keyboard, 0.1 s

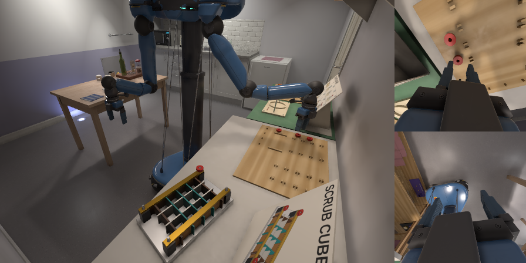R -471 519 963, 0 100 0, -90 0 44, 94. L 580 508 867, 0 100 -1, -89 -1 -45, 34. Base. Camera 1400, 1 53 85, 100 -1 0

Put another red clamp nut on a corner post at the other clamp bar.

L> d1 f7 w2 x1
